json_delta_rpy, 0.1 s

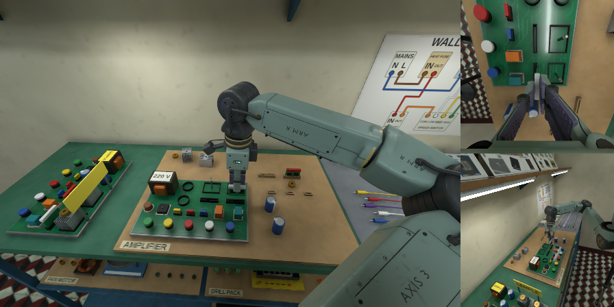R 612 12 106, 1 -1 -100, 100 0 1, 8. Base. Head 4 38. Camera 242 6 506, 79 5 -62, 7 -100 0

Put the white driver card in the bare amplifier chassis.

{"arm": {"position": {"x": -1.3, "y": 0.9, "z": -3.4}, "grip": 0.00}}
